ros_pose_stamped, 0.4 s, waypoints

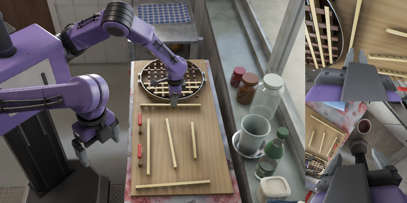R 539 -18 391, 0 0 -100, 0 -100 0, 94. L 385 482 73, -1 1 -100, 71 -71 -1, 18. Base. Camera 971 -264 1074, -48 50 -73, 73 68 -1
right_pose: {position: {x: 0.5394, y: -0.0182, z: 0.3909}, orientation: {x: 1.000, y: -0.001, z: 0.000, w: 0.000}}
right_gripper: {position: 0.0940}
left_pose: {position: {x: 0.3849, y: 0.4823, z: 0.0733}, orientation: {x: -0.924, y: -0.381, z: 0.002, w: 0.006}}
left_gripper: {position: 0.0178}
base: {forward: 0.0000, left: 0.0000, turn_left: 0.000}

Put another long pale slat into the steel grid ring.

right_pose: {position: {x: 0.5392, y: -0.0180, z: 0.3909}, orientation: {x: 1.000, y: -0.001, z: 0.000, w: -0.001}}
left_pose: {position: {x: 0.4892, y: 0.3605, z: 0.0734}, orientation: {x: -0.921, y: -0.390, z: 0.001, w: 0.003}}
base: {forward: 0.0000, left: -0.0002, turn_left: 0.000}
